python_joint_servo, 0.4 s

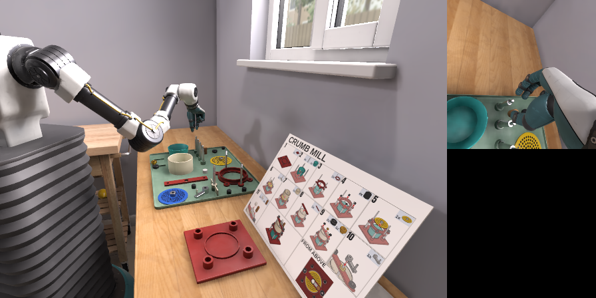R joints 24 36 96 36 -81 2, 536 -421 150, -1 0 -100, 100 3 -1, 30, tips 15 24 124, 24 69 125, 6 69 125, -10 40 66, -21 39 59. Torso joints 370. Base. Camera -582 -830 490, 91 20 -36, 22 -98 1
arm.servo_j([0.426, 0.627, 1.676, 0.634, -1.417, 0.034])
arm.gripper.move(0.030)
arm.move_thumb(0.015, 0.024, 0.124)
arm.move_index(0.024, 0.069, 0.125)
arm.move_middle(0.006, 0.069, 0.125)
arm.move_ring(-0.010, 0.040, 0.066)
arm.move_little(-0.021, 0.039, 0.059)
torso.move(0.370)
base.move(0.000, 0.000, 0.000)

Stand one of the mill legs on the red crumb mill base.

arm.servo_j([0.444, 0.543, 1.509, 0.566, -1.290, -0.057])
arm.move_thumb(0.015, 0.025, 0.125)
arm.move_index(0.024, 0.069, 0.126)
arm.move_middle(0.006, 0.070, 0.125)
arm.move_ring(-0.010, 0.040, 0.067)
arm.move_little(-0.022, 0.039, 0.059)
